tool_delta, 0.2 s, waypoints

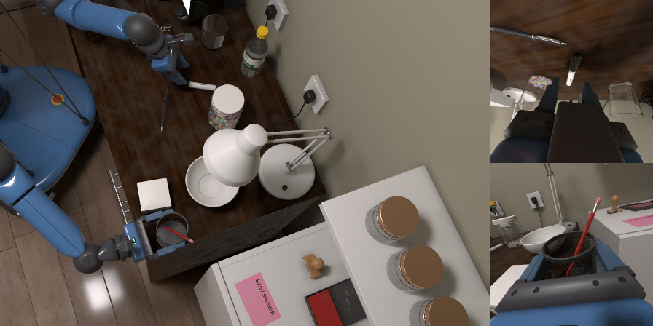R 28 1312 257, 93 5 36, 36 0 -93, 81. L 27 1308 712, 50 87 -4, 7 0 100, 46. Camera 1384, 15 94 32, 99 -16 0

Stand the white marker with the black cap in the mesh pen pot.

R499500500500500500494 L502500504
